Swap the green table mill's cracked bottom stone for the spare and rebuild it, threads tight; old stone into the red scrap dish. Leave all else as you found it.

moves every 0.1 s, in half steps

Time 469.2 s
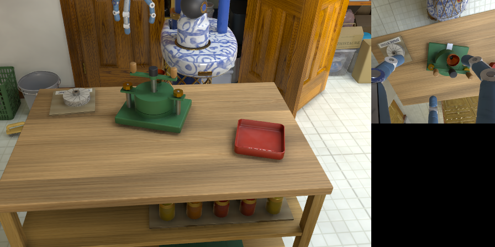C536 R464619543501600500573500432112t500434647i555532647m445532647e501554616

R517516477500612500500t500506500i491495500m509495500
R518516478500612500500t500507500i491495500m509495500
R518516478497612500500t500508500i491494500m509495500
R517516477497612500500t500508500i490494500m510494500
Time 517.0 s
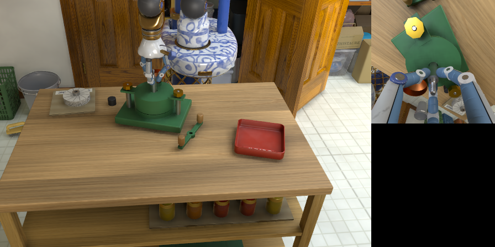C536 R481659523501600500404501472014t500485646i513508646m487508646e502563594

R499468501
R499438501
R499412501t500509496i489494494
R499398501i488494493m511493494
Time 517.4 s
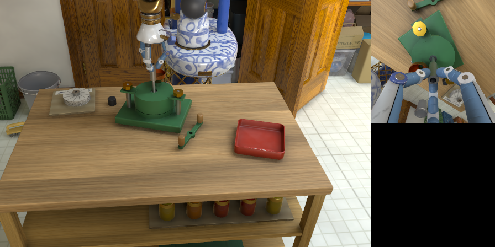C536 R481645523501600500404501472014t500486646i513507646m486508646e503561598

R494402500t500511495i486493492m512492493
R472426496500508500500t500511494i486492492m514492492
R444454495500516500500
R413488490501528501500
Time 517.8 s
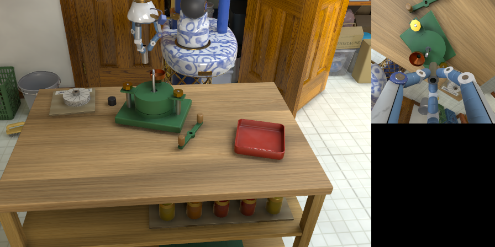C536 R473631522501600500402501480013t500486645i513507645m486508646e502560599

R393514487501540501500t500511495
R393546487500544500500
R403570489500546500500
R422592492500546500500
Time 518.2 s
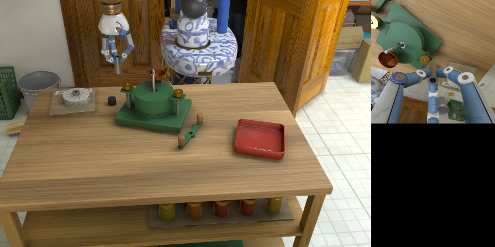C536 R451642519502600501401501513013t500486646i513507645m486508646e493569590

R441606492499546501500e465538470
R459616494499546501500
R473620497499544501500
R485618498500536503500
